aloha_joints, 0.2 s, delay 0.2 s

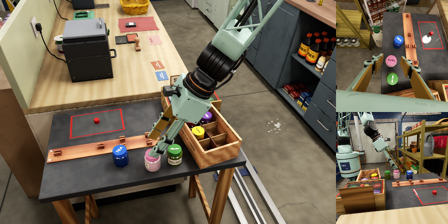R joints -42 43 112 86 19 -122, 582 647 121, 7 50 -87, 99 -14 0, 68. Torso joints 164. Base. Camera 7 737 740, 75 -17 -64, -22 -98 0
[-0.737, 0.742, 1.959, 1.506, 0.328, -2.127, 0.39, 0.164, 0.000, 0.000, 0.000]

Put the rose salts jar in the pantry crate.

[-0.743, 0.780, 1.948, 1.587, 0.327, -2.206, 0.39, 0.164, 0.000, 0.000, 0.000]
